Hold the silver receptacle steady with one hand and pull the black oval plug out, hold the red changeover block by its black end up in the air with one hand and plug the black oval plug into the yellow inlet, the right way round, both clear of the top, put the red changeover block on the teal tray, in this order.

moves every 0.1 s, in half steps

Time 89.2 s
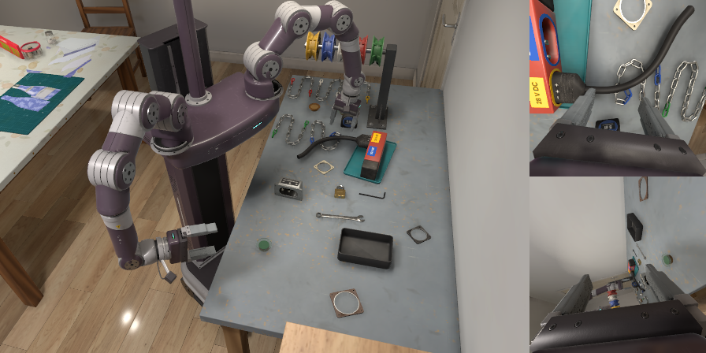C544 R455746446593515532484599498094e403670440 L568777613488599501410489543078e550656603

L468508539504418483500
L472516533503430486500
L480530525503448490500
L486540514502470495500
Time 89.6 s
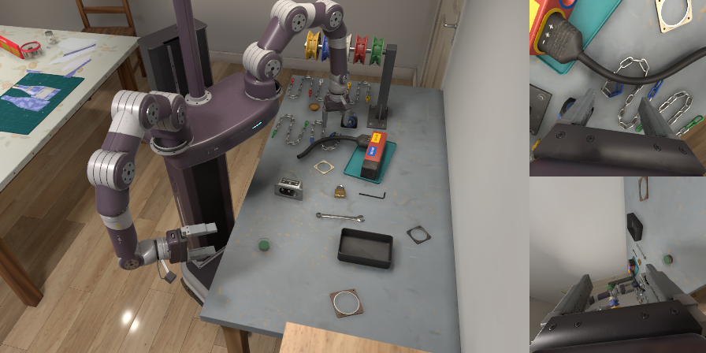C544 R454746446593515532484599498094e403670440 L562782621500600499401500484078e544658610

L495540504
L500528500
hold
hold
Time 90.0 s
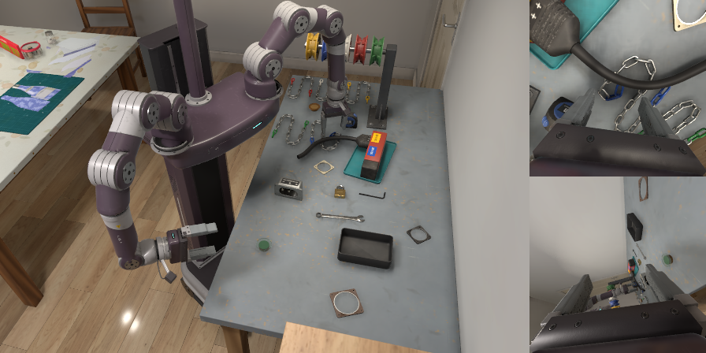C544 R455746446593516532484599498094e403670440 L561788622501600499402501480078e545663612

L497498499
L497498499500500500460
L500498500500500500460
L500500500500500500460
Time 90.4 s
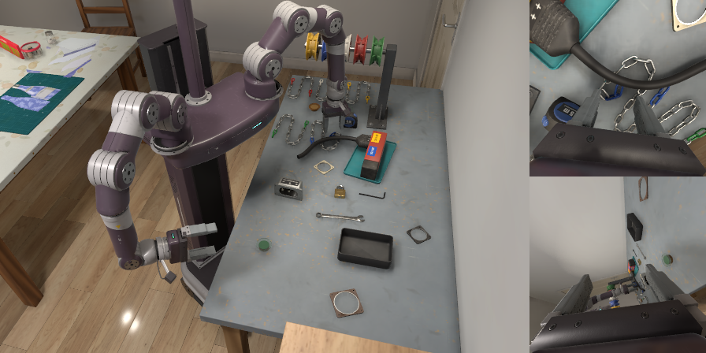C544 R455746446593515532484599498094e403670440 L561788622501600499402501480044e545663612

L500500500500500500469
hold
hold
hold
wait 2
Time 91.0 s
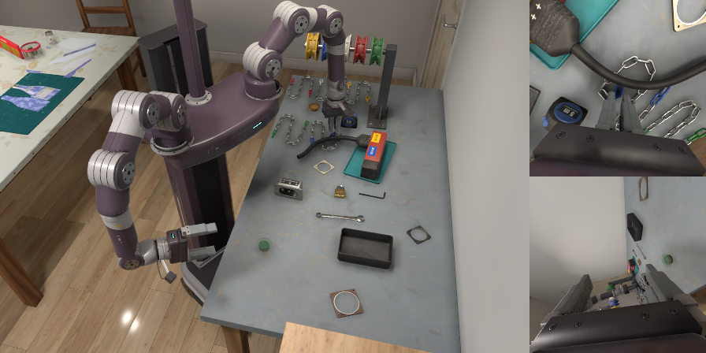C544 R455746446593516532484599498094e403670440 L561788622501600499402501480013e545663612

L498508501
L494520502500498500500
L494528502
L496528500501498502500
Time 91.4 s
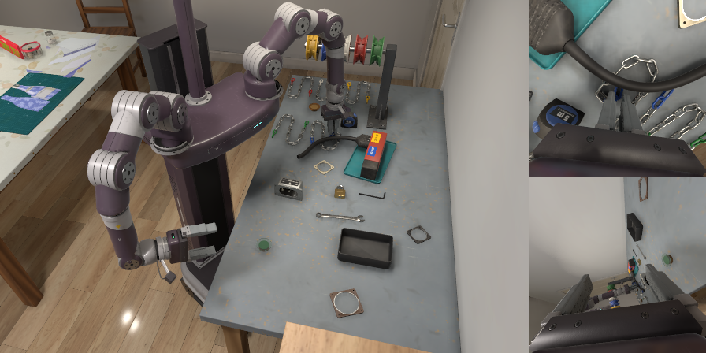C544 R455746446593516532484599498094e403670440 L560793622501600499402501479013e545667612

L498522494
L502514488
hold
L498500496
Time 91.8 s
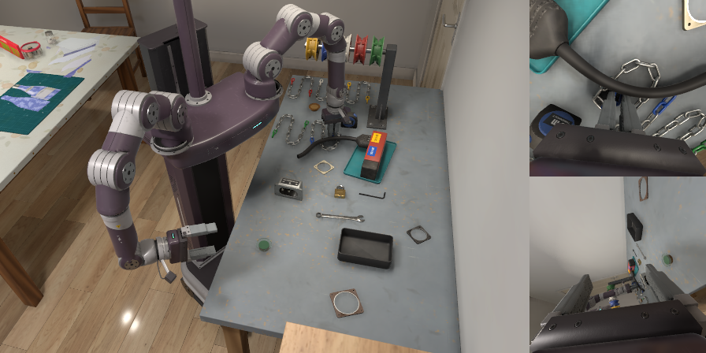C544 R455746446593516532484599498094e403670440 L560795621500600500402500478013e546670612

L499500498
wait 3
L499502498
L499506498
L499506498
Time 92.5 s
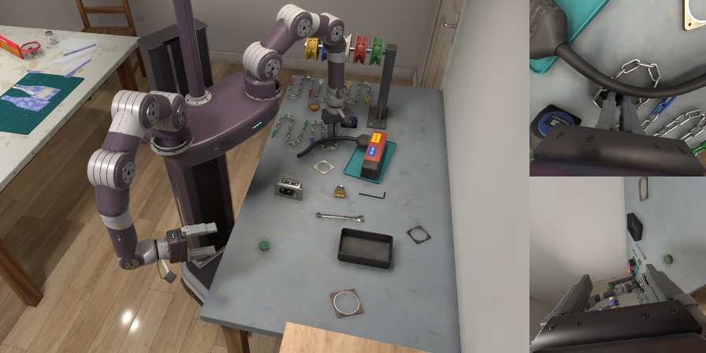C544 R455746446593515532484599498094e403670440 L560796621500600500402500478013e547670612

hold
L499504498
hold
L499502498
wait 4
L499504498
hold
L499504498
hold
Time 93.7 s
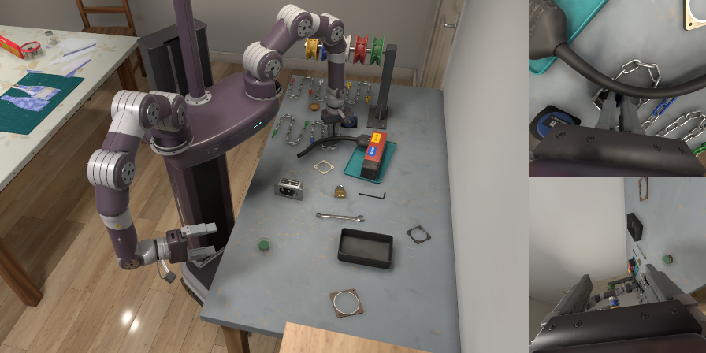C544 R454746446593515532484599498094e403670440 L560796620500600500402500478013e547671612

L497504499502502499500
L497504503502510499500
L496504506500518500500
L496502510500526500500
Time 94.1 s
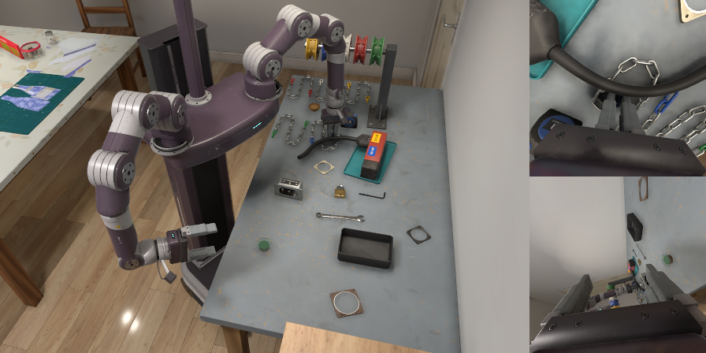C544 R455746446593515532484599499094e403670440 L560796621500600500401500488013e546671612

L495502515500532500500
L494502517500536500500
L496504517500536500500
L497504514502530499500
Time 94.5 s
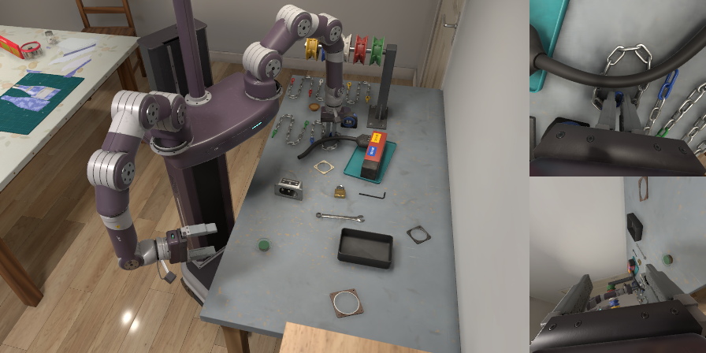C544 R454746446593515532484599499094e403670440 L559796624500600500401500513013e545672614

L498504512502520499500
hold
hold
L500504504500502500500
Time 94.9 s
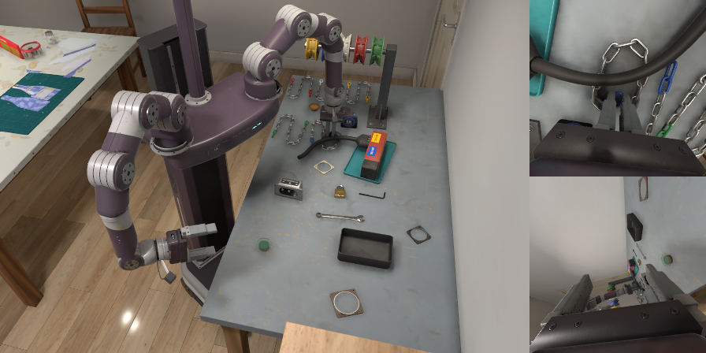C544 R454746446593515532484599499094e403670440 L559796625501600501402500519013e545672614

L500504506500510500500
L502504510500518500500
L503504514500528500500
L504504516500534500500
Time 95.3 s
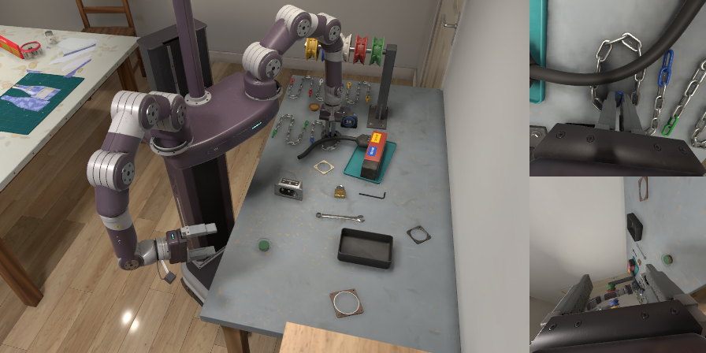C544 R454746446593515532484599499094e403670440 L559796626500600500406500534013e544672615

L505502517500538500500
L506502519500538500500
L505504517500536500500
L502502516502538499500
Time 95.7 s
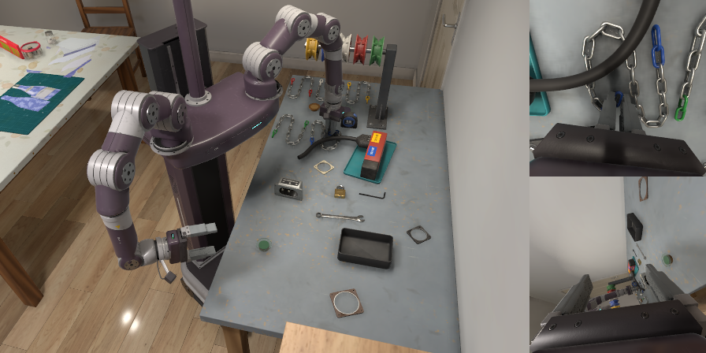C544 R454746446593515532484599499094e403670440 L559796629500600500419500559013e544672617

L504502516502538499500
L503504514500538500500
L506502515500538500500
L505502513500538500500
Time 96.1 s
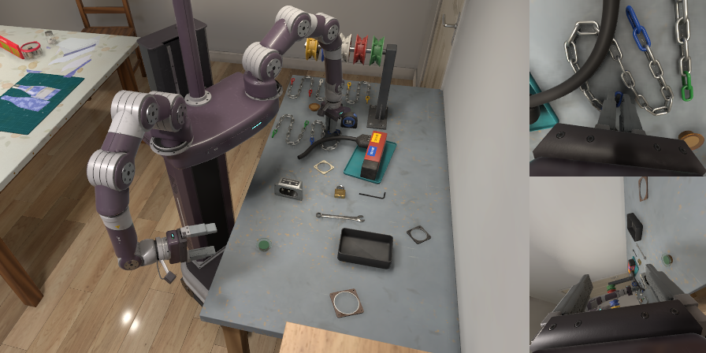C544 R454746446593515532484599499094e403670440 L560796631500600500436500577013e543673618

L505504513500538500500
L505502513500536500500
L505502513502536499500
L505504511502538499500
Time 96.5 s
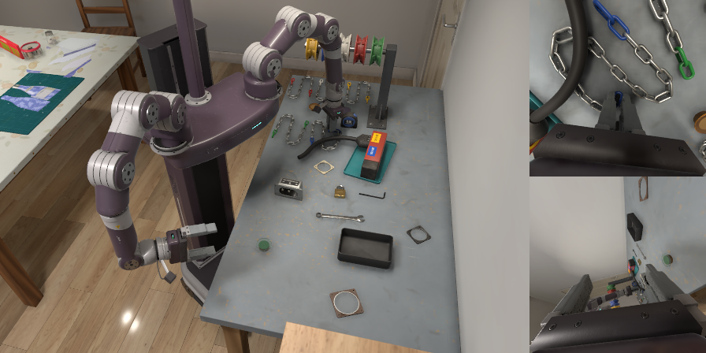C544 R454746446593515532484599498094e403670440 L561796633500600500459500591013e543673619

L507504512500538500500
L507502512500536500500
L507502512500534500500
L504502509501528502500
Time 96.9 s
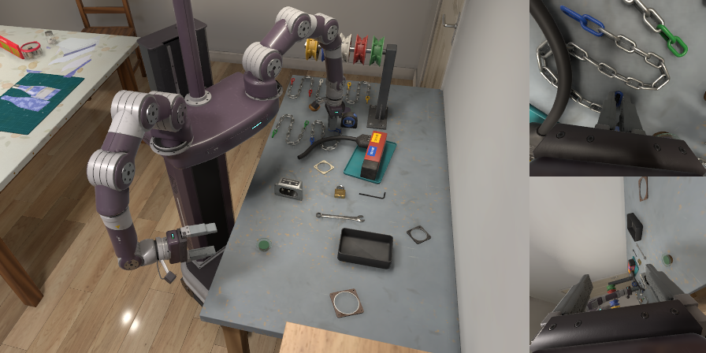C544 R454746446593515532484599498094e403670440 L562796636500600500488500599013e543674620

L503502507502518499500
hold
hold
hold
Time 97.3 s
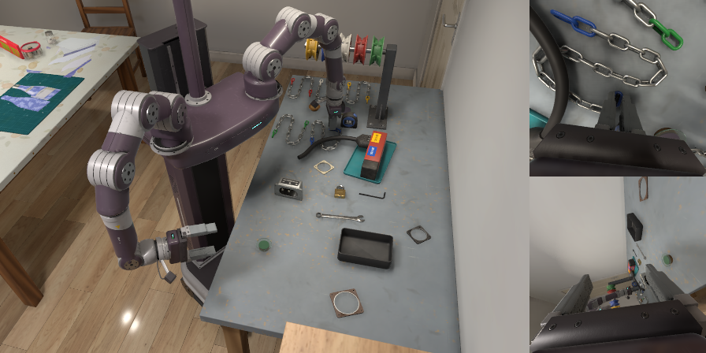C544 R454746446593515532484599498094e403670440 L562796636501600500494500600013e543674620

L502502504501508502500
L502504506501518502500
L503504507500528500500
L504502509500534500500
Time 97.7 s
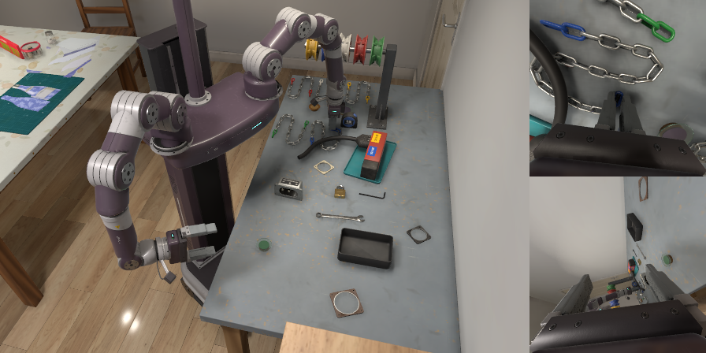C544 R454746446593515532484599499094e403670440 L562796637500600500509500600013e543674620

L504502509500536500500
L504504509500538500500
L504504509502538499500
L504502509502536499500
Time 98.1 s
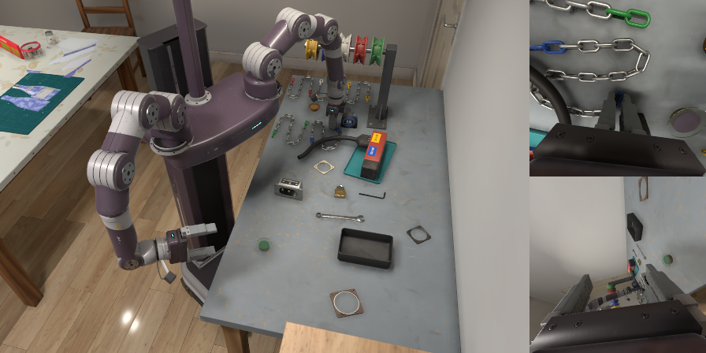C544 R454746446593515532484599499094e403670440 L563796638500600500537500593014e543675621

L504502509502536499500
L504502509500538500500
L504502509500538500500
L504504509502538499500
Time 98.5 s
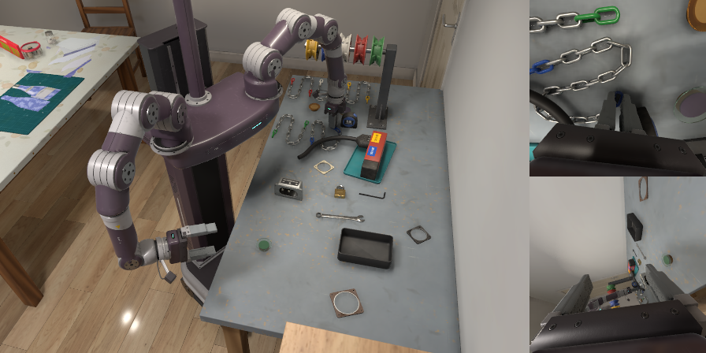C544 R455746446593515532484599498094e403670440 L563796640500600500561500579013e543675621

L501504508502538499500
L501502508500536500500
L502502506501536502500
L502504504503538501500
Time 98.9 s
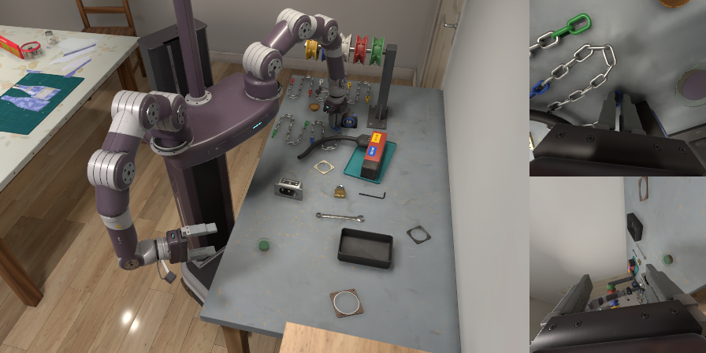C544 R455746446593515532484599498094e403670440 L564796641500600500581500559013e543676622

L501504502502538499500
L501502502500538500500
L499502503501538502500
L501502502501538502500
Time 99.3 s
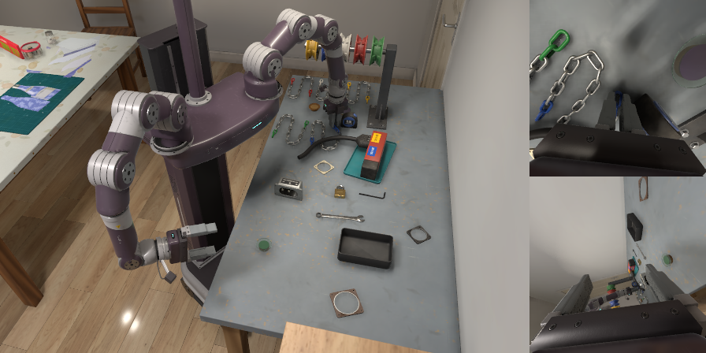C544 R455746446593515532484599498094e403670440 L564796641500600500594500534013e543676622

L503502501500538500500
L503504501502538499500
L503504501502538499500
L503502501500538500500
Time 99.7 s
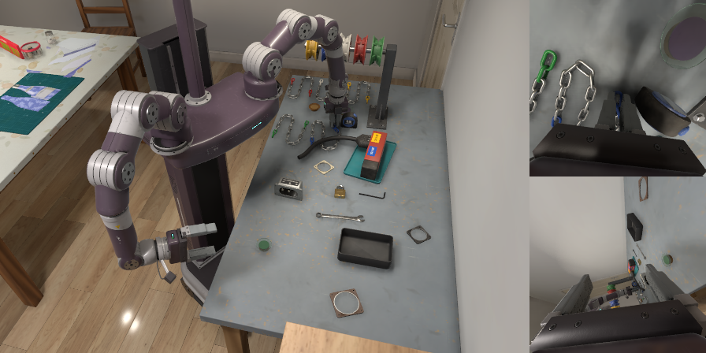C544 R454746446593515532484599498094e403670440 L565796641500600501600500507013e543676621

L503502503500538500500
L503504503499538498500
L503504501499534498500
L503504501500528500500
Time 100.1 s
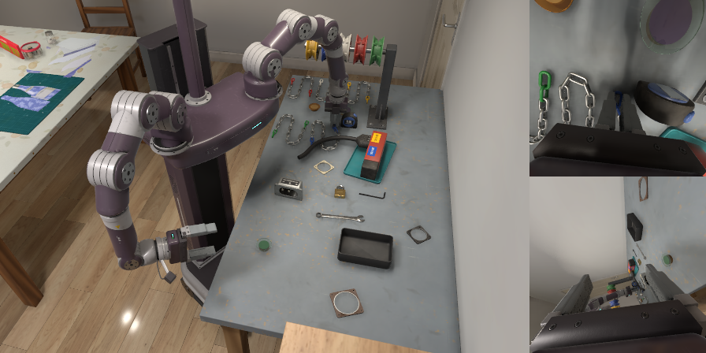C544 R454746446593515532484599498094e403670440 L565797641500600501599500483014e543676622

L503504501500518500500
hold
hold
L500486500
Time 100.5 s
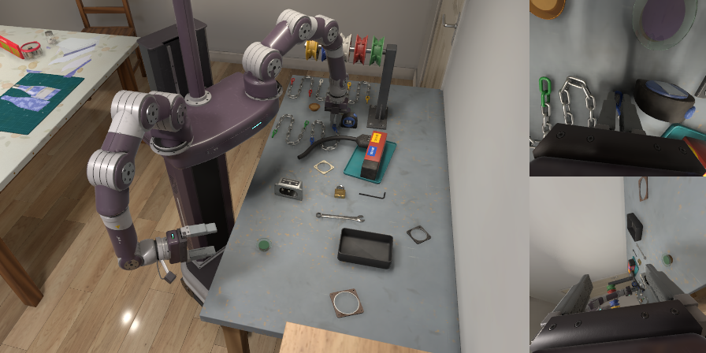C544 R454746446593515532484599498094e403670440 L565796641500600501597500476013e543676622

L498470494
L491458478
L483452464
L482458462
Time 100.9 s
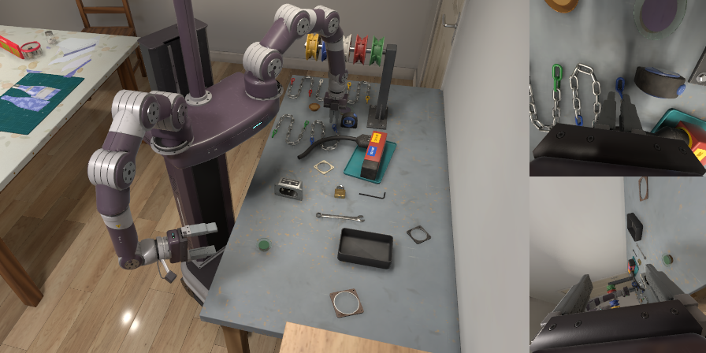C544 R455746446593516532484599498094e403670440 L563788637501600501597500476013e543667620

L485468469
L491482484
hold
hold
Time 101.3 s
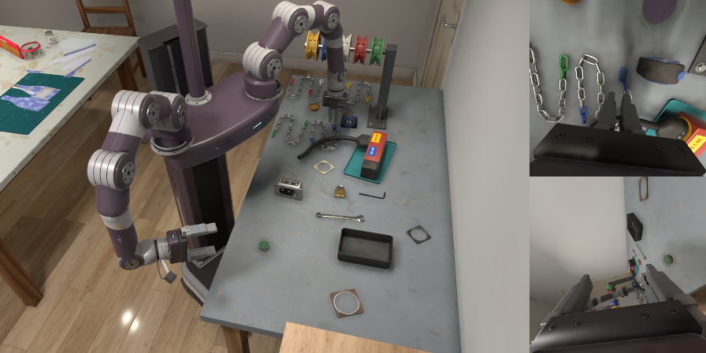C544 R455746446593516532484599498094e403670440 L562785634500600501597500476013e543662617

L500500500
hold
L501500497
L503502497
hold
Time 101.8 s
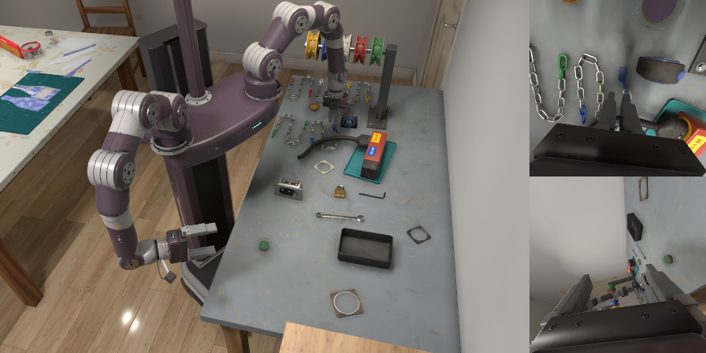C544 R455746446593516532484599498094e403670440 L562785633500600501597500476013e543662617

hold
hold
L494490481500502500540
L487478458500504500540
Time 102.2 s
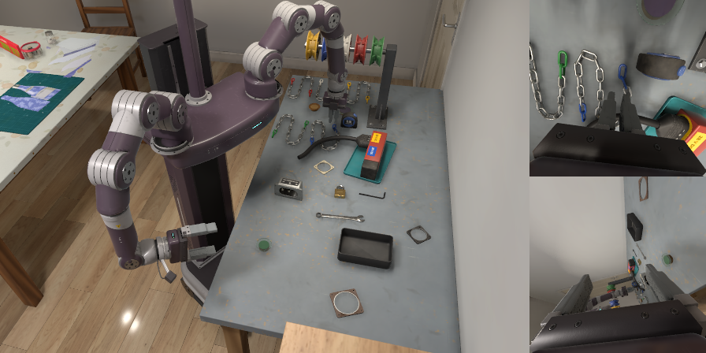C544 R455746446593516532484599498094e403670440 L561784630500600501597500475028e543661616

L480466430500508500540
L476458410500508500540
L474454400500510500540
L471454397498510501512
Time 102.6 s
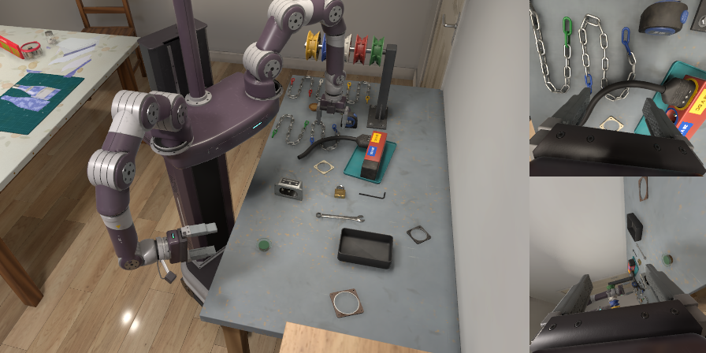C544 R455746446593516532484599498094e403670440 L557775611501600501595500468094e544651606

L470452395498510501500
L470452395499510503500
L470454400499510503500
L473458407501508502500
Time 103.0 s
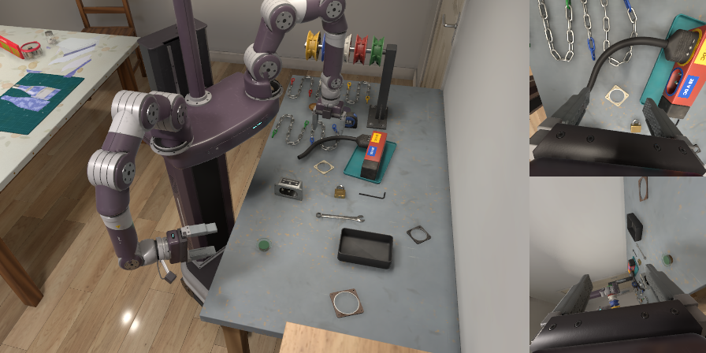C544 R455746446593515532484599498094e403670440 L550765589501600500592499462094e542639589

L479468428501506502500
L487478451499504503500
L495488476
L500496494498502501500
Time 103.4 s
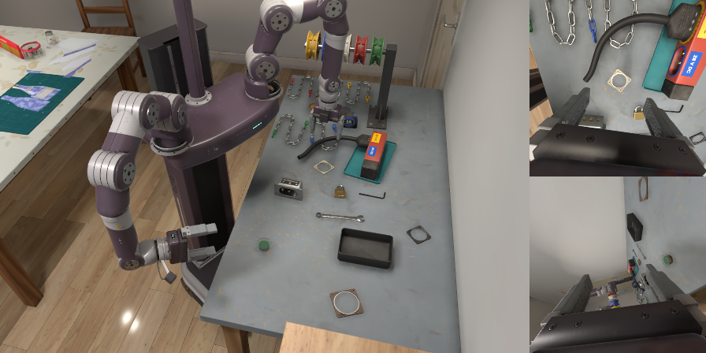C544 R455746446593515532484599499094e403670440 L547761580500600501591500460094e542634580

Le451504492
L502498504e455504495
Le498498501
hold
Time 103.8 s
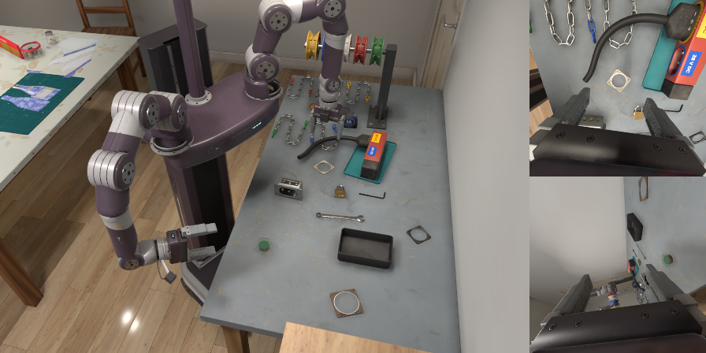C544 R455746446593515532484599499094e403670440 L548761580500600500591500459094e541634580

hold
hold
hold
hold
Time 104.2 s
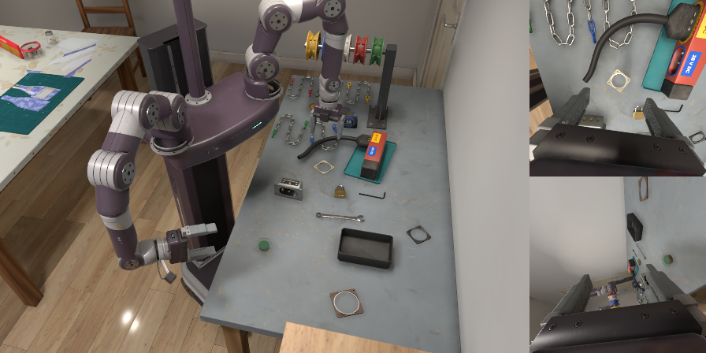C544 R455746446593515532484599499094e403670440 L548761580500600500591500459094e541634580

hold
hold
hold
hold
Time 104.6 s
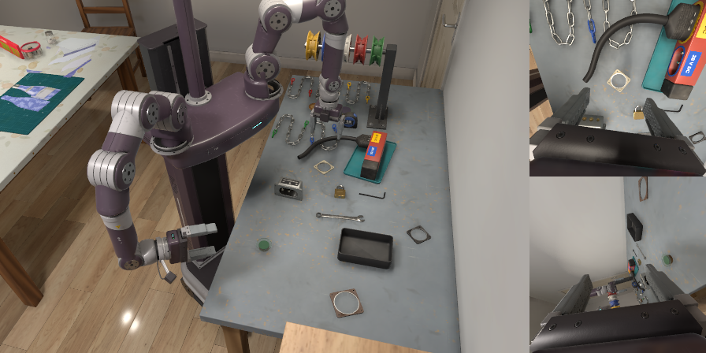C544 R455746446593515532484599499094e403670440 L548761580500600500591500459094e541634580

done
